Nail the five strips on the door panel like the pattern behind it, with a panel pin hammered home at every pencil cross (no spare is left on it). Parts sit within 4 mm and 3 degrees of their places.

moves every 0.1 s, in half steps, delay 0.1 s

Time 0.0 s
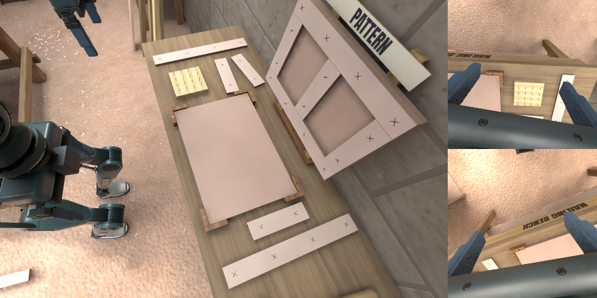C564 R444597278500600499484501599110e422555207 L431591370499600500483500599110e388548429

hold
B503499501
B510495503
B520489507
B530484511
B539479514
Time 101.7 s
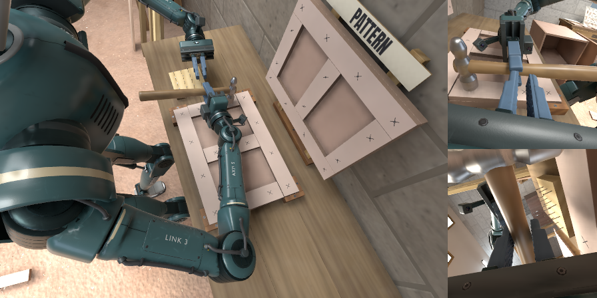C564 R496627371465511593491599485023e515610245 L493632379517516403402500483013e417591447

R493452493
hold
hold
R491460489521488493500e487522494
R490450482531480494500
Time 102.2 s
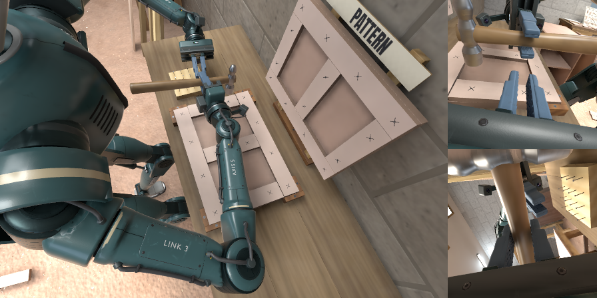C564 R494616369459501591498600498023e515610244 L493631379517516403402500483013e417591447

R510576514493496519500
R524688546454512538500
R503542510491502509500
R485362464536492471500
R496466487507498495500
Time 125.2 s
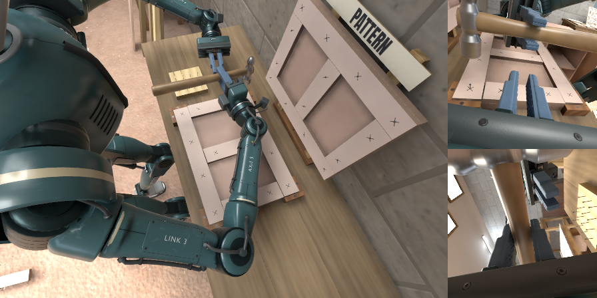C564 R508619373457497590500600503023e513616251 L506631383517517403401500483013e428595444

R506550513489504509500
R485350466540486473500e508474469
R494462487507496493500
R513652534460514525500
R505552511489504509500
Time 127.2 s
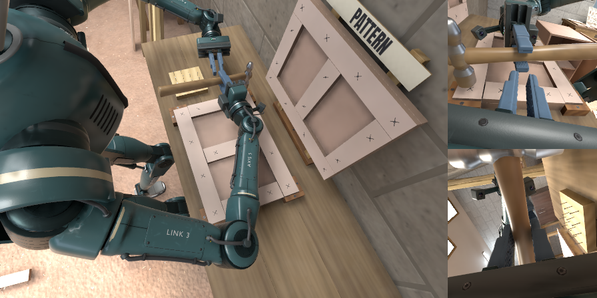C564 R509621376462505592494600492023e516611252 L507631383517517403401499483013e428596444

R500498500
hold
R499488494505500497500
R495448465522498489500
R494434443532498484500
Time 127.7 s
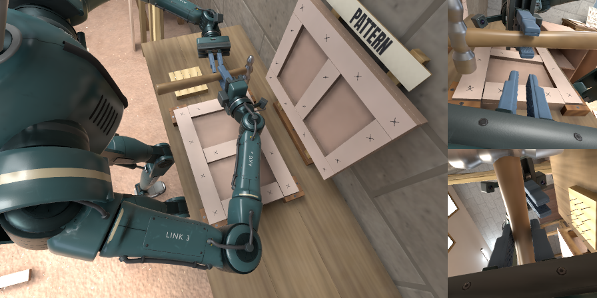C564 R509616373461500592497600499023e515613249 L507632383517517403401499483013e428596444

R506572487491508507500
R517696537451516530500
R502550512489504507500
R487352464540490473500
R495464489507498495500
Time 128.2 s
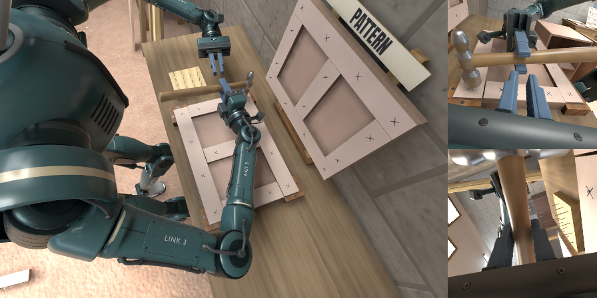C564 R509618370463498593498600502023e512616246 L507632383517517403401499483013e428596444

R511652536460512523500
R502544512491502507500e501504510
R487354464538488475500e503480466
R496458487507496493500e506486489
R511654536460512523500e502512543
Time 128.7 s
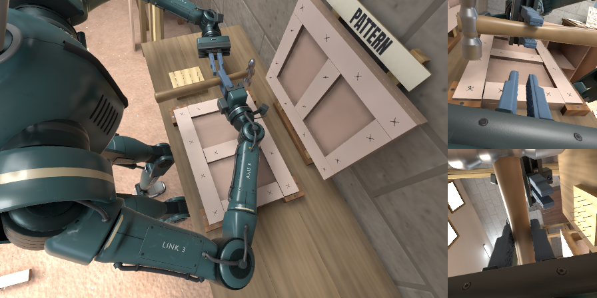C564 R509620370464501593498600498023e513614246 L506631383517517403401500483013e428595444

R504546513493502509500
R487350464540488475500
R494462485507498493500
R511650536461512521500
R504548513491502509500
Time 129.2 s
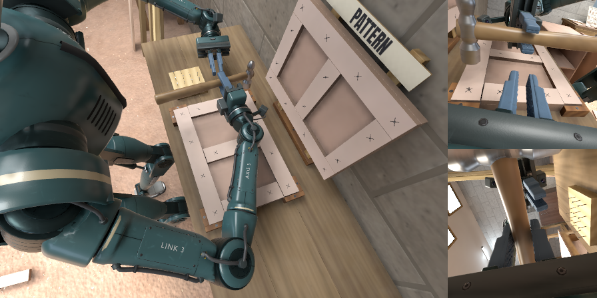C564 R510633373466508594489599488023e512617250 L507632383517517403401499483013e428595444

R487350464540488475500
R496462485507498493500
R511648534463512521500
R504548513491502509500
R487352466540488475500
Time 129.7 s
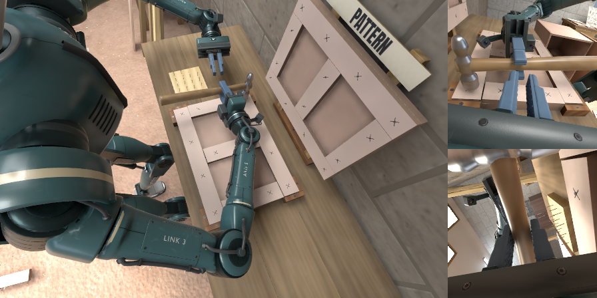C564 R510631373465505594491599492024e511618249 L507632384517517403401499483013e428595444

R496456485509498491500
R511652538459514520500e508502542
R507592533468512516500e516484527
R494412499504502484500e525448483
R490390482512498486500e520452474
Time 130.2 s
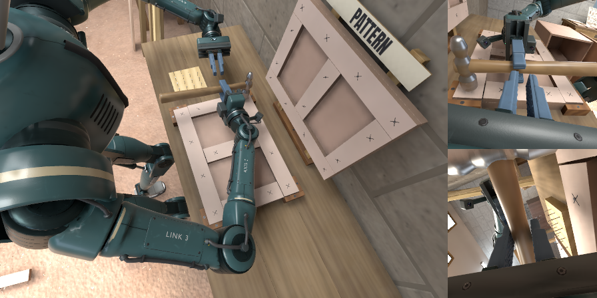C564 R510627374468509594493599488023e515612249 L507632383517517403401499483013e428595444

R495452493507498491500
R500496500502498498500
hold
R498498500
R498490498505500497500
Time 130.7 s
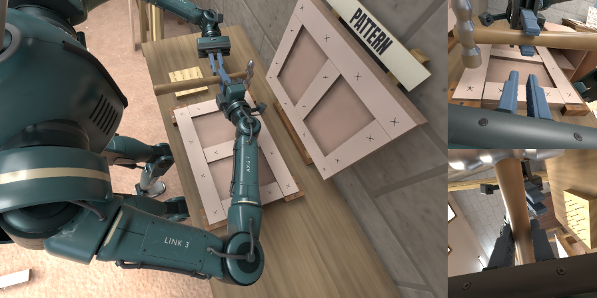C564 R509621373467508594496599491023e516609247 L507631383517517403401499483013e428595444

R497448479521492493500
R499434467529486496500
R510572503490500517500
R518696543451512533500
R502546512489502507500
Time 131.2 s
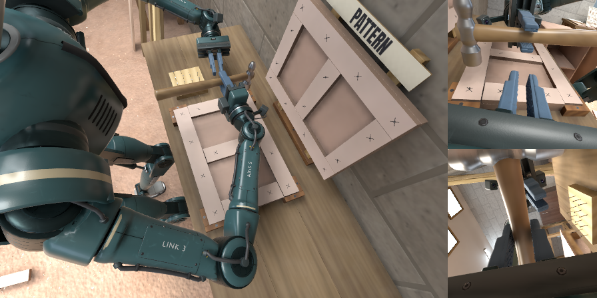C564 R511633374465509593485598485023e513615250 L507632383517517403401499483013e428595444

R487350464540490473500
R496462485507498493500
R511648534461510521500
R502546512491502509500
R485348464540490475500
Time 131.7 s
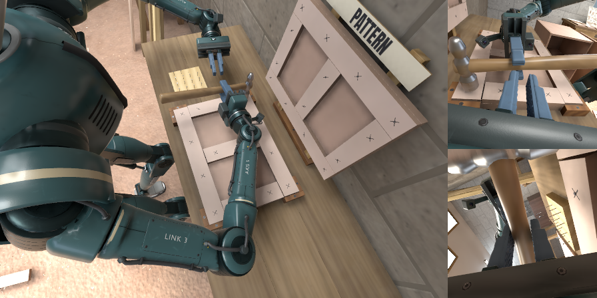C564 R510625372464503593490599493024e513616249 L507632384517517403401499483013e428595444

R496462487507498493500
R511650534461510521500e506508543
R504550513491502509500e500508512
R487348464540490475500e498486459
R496460487507498493500e504488488
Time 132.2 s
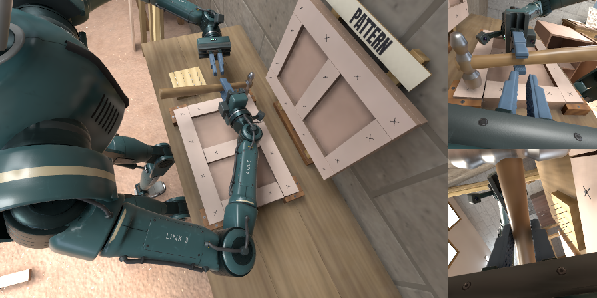C564 R510619371463500593494600497023e513614246 L507632383517517403401499483013e428596444

R511648534463510521500e502512543
R504552513491502509500
R487348464540490475500
R494460485507498493500
R511652534461512521500
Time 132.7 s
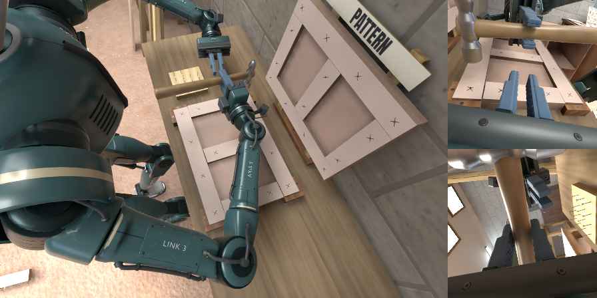C564 R510627372464506593490599489023e514613247 L506631383517517403401500483013e428595444

R504546513491502509500
R487348464540490475500
R496458485507498493500
R511650534461510521500
R504548513491502507500
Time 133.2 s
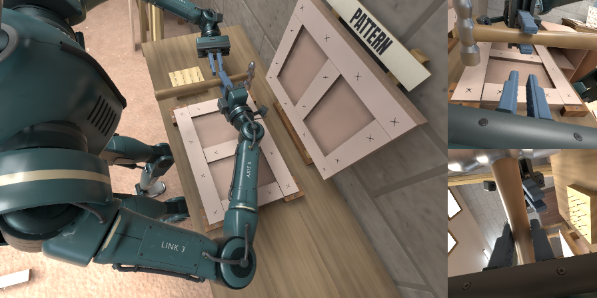C564 R511635375466510593486598485025e513616250 L507632383517517403401499483013e428595444

R487348464540490473500
R496456485509498493500e506484487
R511648534462510523500
R504546513491502509500
R485348464540490473500
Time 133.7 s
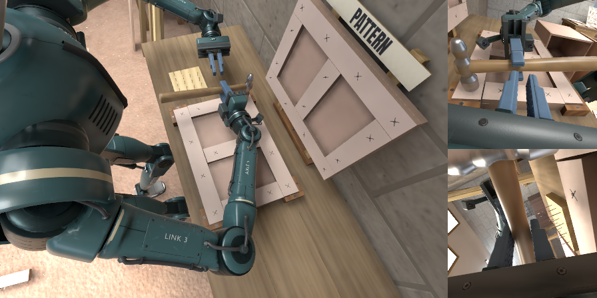C564 R511632374465506593487599489024e513616250 L507632384517516403401499483013e428595444

R494458485507498493500
R511650534460510523500
R504546513491502509500
R487348464540490475500
R496458485507498493500
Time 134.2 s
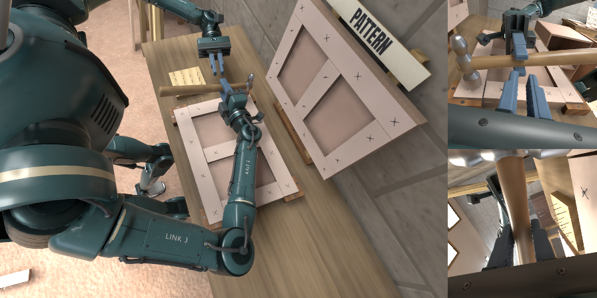C564 R510619370463500593493600498023e513614246 L507632383517517403401499483013e428595444

R511650534461510521500
R504548513491502509500
R487348464540490475500e500484460
R496452485509498493500e506484485
R511654538459512520500e507506548
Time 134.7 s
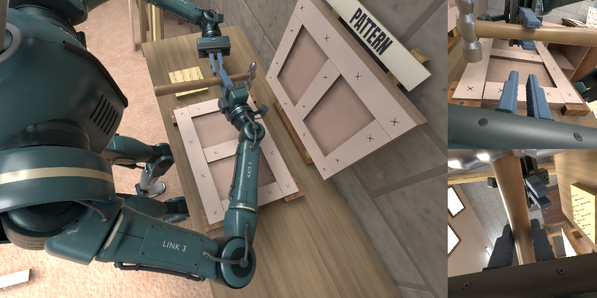C564 R510620370464502593494600495023e514613246 L506631383517517403401500483013e428595444

R505594533470510510500
R490416497507502477500
R486390482515498480500
R493448493510498487500
hold
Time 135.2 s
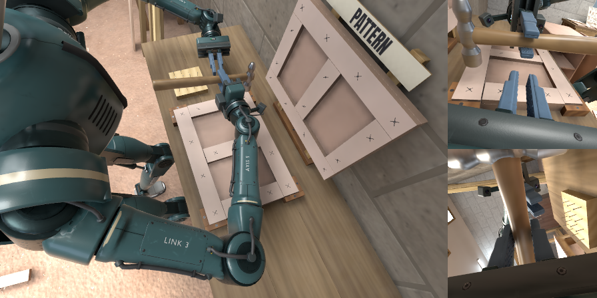C564 R509621373468509594497599489023e516608247 L507631383517517403401499483013e428595444

hold
R492456483521486495500
R489442474533478495500
R509574509494496517500
R520690545455512534500
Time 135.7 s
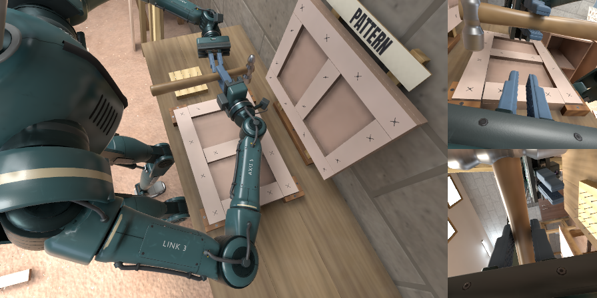C564 R510628373461505592489599490023e513615249 L507631383517517403401499483013e428595444

R502544512491502507500
R483356463538490471500
R496464487507498495500
R513642534462512525500
R504546513491502509500
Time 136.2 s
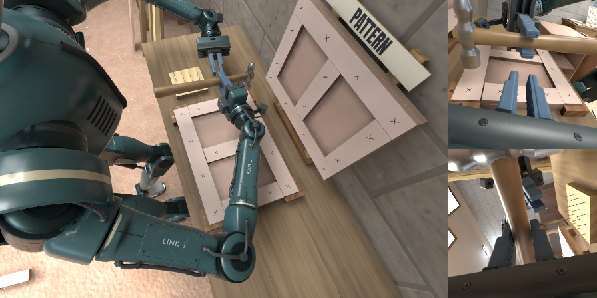C564 R510634375462508592486598486023e513617252 L507631383517517403401499483013e428595444

R485358466538490473500e503480462
R494462487507498493500e508484489
R513642534462510523500
R504550513491502509500
R485356466538490473500
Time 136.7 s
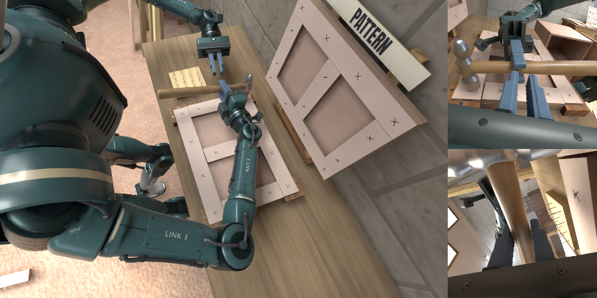C564 R510632375462505592488599490024e512617252 L507632384517516403401499483013e428596444

R496458487507498493500
R515648538458512524500
R508586531470510514500
R488412496507502477500
R486388484513498478500
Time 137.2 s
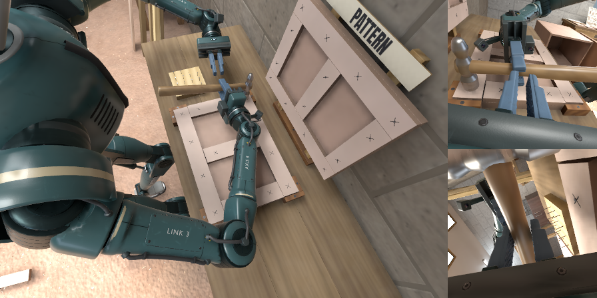C564 R509623375464509593495599488023e515612251 L507631383517517403401499483013e428596444

R493448493
R500496500502500498500
hold
hold
hold
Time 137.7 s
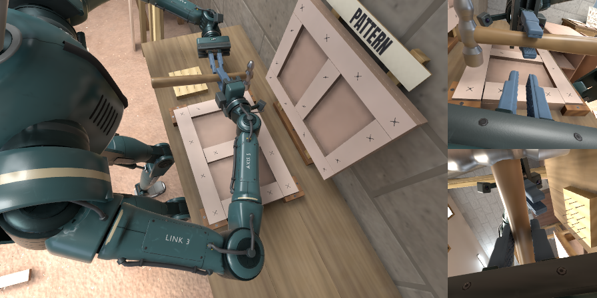C564 R508621374464509593496599489023e516609249 L507631383517517403401499483013e428596444

B500496500
B500488500
R500498498503500496500 B499480500
L501500496500500500500 B499474500
B499470500
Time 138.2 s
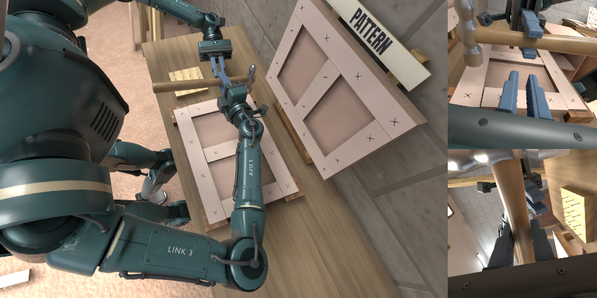C564 R510621367464509593497599490023e518610242 L509632376517517403401499483013e430596437

L500500500 B499469499
B499470499
B499474500
B500479500
B500487500
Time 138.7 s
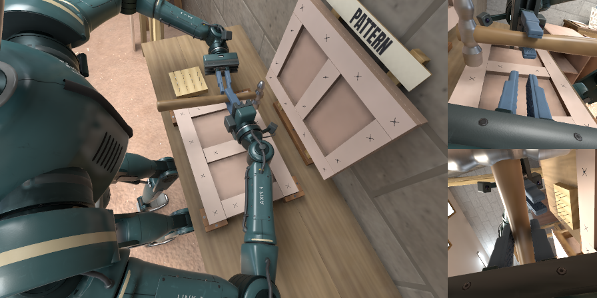C564 R515621353465508593497599490023e523610228 L514632361516516403401499483013e435596423

hold
hold
hold
hold
hold
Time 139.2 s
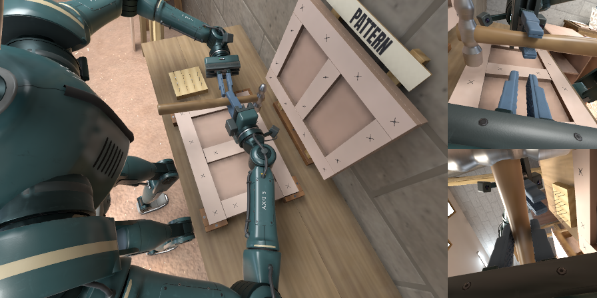C564 R516621352465509593497599490023e523610227 L514632361516516403401499483013e436596422

hold
R505500493 L485500518506496501500
R512502486502500498500 L468500538512492502500
R515502482504500499500 L451500560518486504500
R515502482 L439500574522484505500
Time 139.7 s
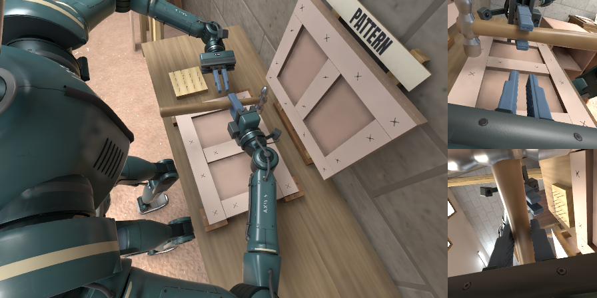C564 R518621350464507593497600491023e522611225 L508632368522524405403499477013e426592425

R519504478505500497500 L434502582523486505500
R524506473 L432504583522488505500
R527506469505498497500 L432506581516492504500
R528506470506498497500 L430510583514494504500
R526506471 L430512581512496504500
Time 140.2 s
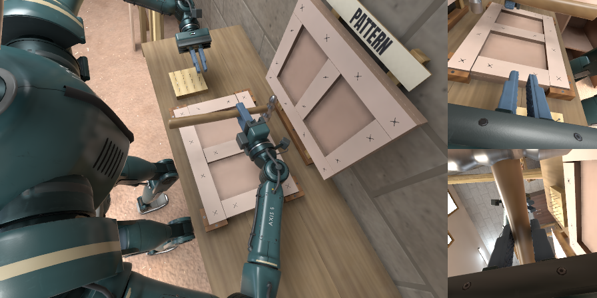C564 R524623342464504593499600495023e520613220 L489633390530541414406500467013e404583426

R524506471504500499500 L430514579508498503500
R524506471505500497500 L430514579505500505500
R524506471505500497500 L432520579505502505500
R519504478504500499500 L442540567
R516504484504500499500 L455560550504500501500
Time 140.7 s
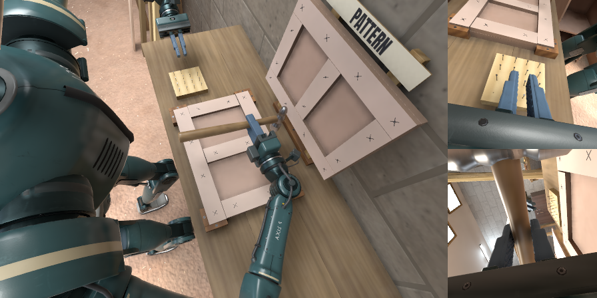C564 R531625334463501593500600499023e517615217 L470641412529547417406499466013e396581424

R512502488 L474562529
R510500487502498498500 L488550514
R507500493 L495530505
hold
R500498500
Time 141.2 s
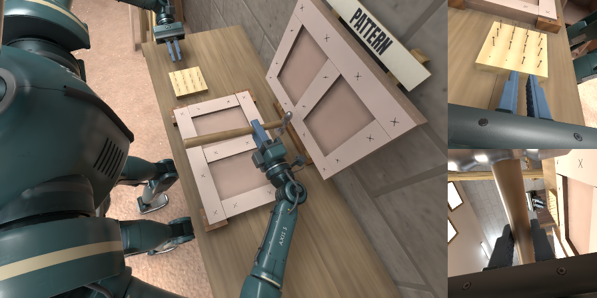C564 R533626333463500593500600500023e517615216 L467649415529548417406499466013e399583425

hold
L503500496
L506504483498500500500
L513508467494500499500
L514510460494500499500
L513508462494500499500
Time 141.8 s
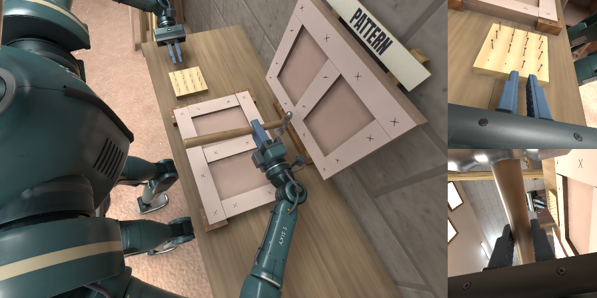C564 R533626332463500593500600500023e517615216 L469650411529546416406499466013e400584425

L510508469
L507506479
hold
L500500498
L500500500500500498487
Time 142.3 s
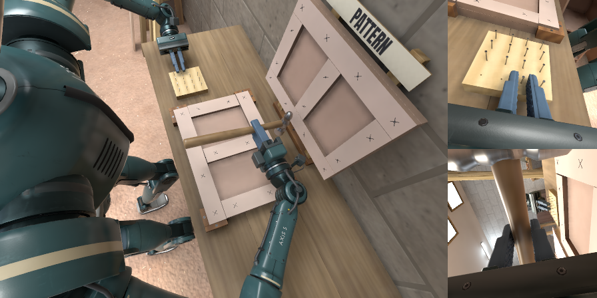C564 R533626332463500593500600500023e517615216 L471652405529544415406498466013e400584425

hold
L500500500500500500500
hold
hold
hold
L500478500500500500507
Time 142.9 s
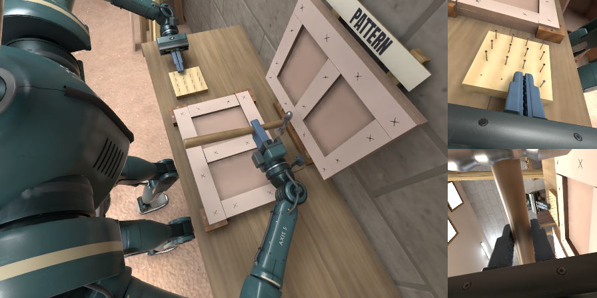C564 R533626332463500593500600500023e517615216 L471652405530544415406499467002e400584425

L503456496
L515450478
L532460456
L551476437
L563492422500500500507e533508509
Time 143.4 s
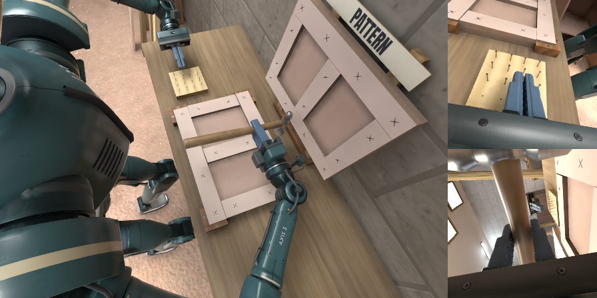C564 R533626332463500593500600500023e517615216 L477642398530544415406499466002e399582425

L569498413
L571498413
L569500415498500500500
L570500417
L572500417
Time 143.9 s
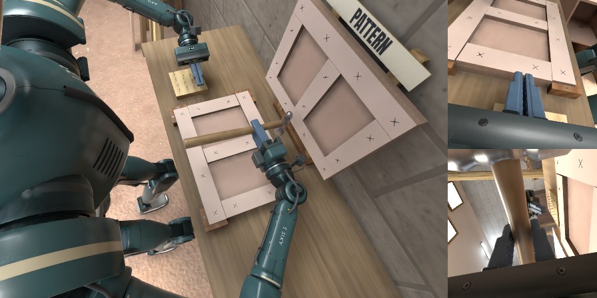C564 R533626332463500593500600500023e517615216 L495642376529544415406498467003e413587426

L574498418498498498500e577516495
L572498417
L572500419
L572500419498500500500
L572500419
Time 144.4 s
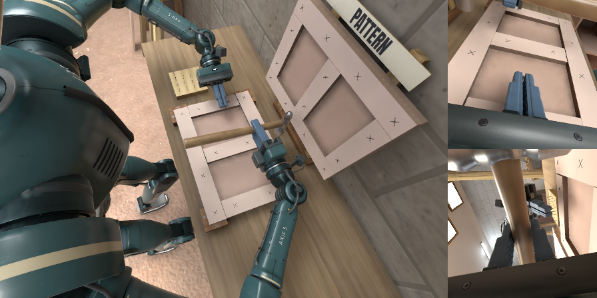C564 R533626332463500593500600500023e517615216 L515642353530543414406499467003e435593423

L568502417
L556508419498498498500
L540514431e557512470
L524520447
L510524471
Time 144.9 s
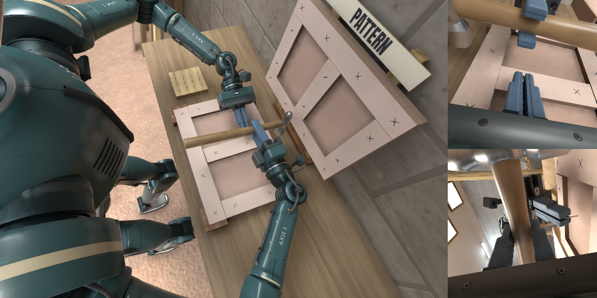C564 R533626332463500593500600500023e517615216 L531645332530541414406499467003e453597414

L501526490
L500518500
L500510500
L498512502
hold
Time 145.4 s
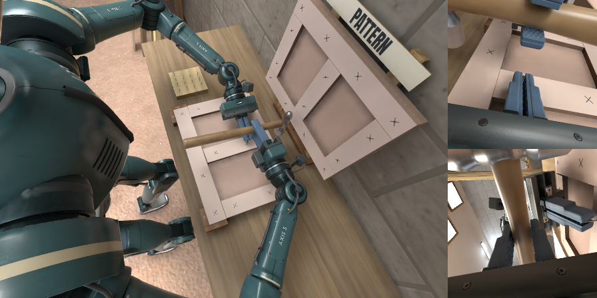C564 R533626332463500593500600500023e517615216 L531649330531540414406500466003e454600413

L498510502502500502507
L498510500
L498512500
L498512502
L498508502502500500507
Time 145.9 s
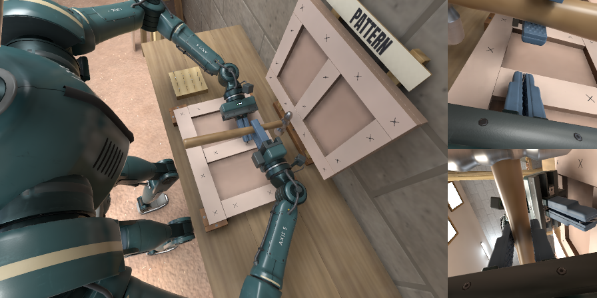C564 R533626332463500593500600500023e517615216 L531650330530541414406499466002e454601412

hold
hold
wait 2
R461452492510496483500 L498504500504500503490
R420406483519490468500 L500504500508500503500
R402386478524488461500
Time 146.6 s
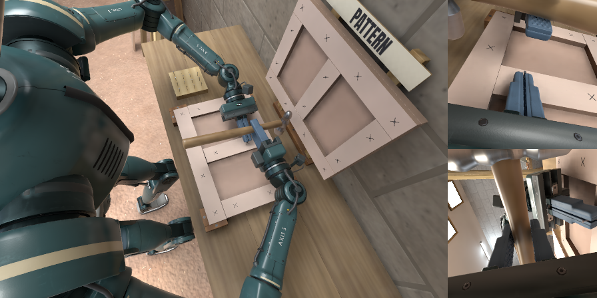C564 R524616331460498592511599507023e516613212 L531650330530543415406499466001e455599412

R410422479516490470500
R432574484481504509500
R457694488452518540500e473522476
R493552495490504511500e493506493
R518354503537484465500
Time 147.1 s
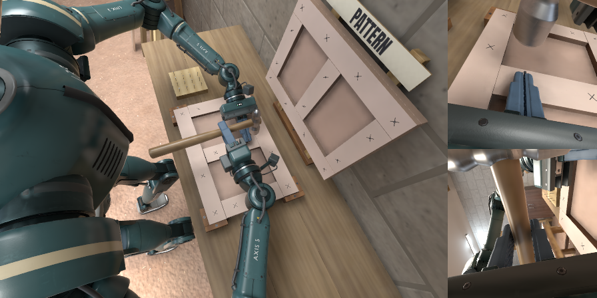C564 R510626327461505592509600498023e512614204 L531650330530544415406499466001e455599413

R506462501508496487500
R485648494465516531500
R497544495492504511500
R514358502535486469500
R504462501508496487500
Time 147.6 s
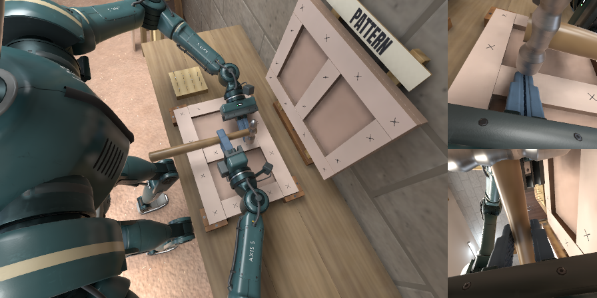C564 R511620327460503591514599503023e514612205 L531650330530544415406500466001e455599412

R485646494466514529500e483518492
R497546494492504511500e493508495
R514358500535486469500e517478508
R504460501508496487500e508488501
R485650494466514529500e483522494
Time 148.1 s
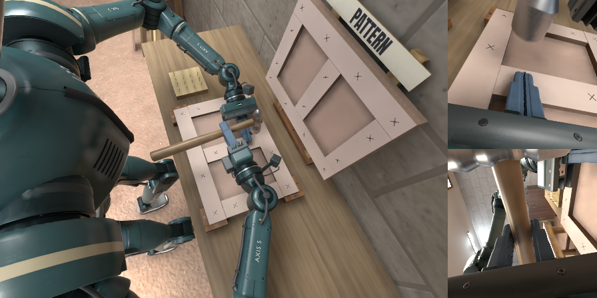C564 R512612327457500590522597510023e514611205 L531650330530544415406500466001e455599412

R497546495492504511500
R514354504537486469500
R504452503510496487500
R486640496465516531500
R488578488479514537500
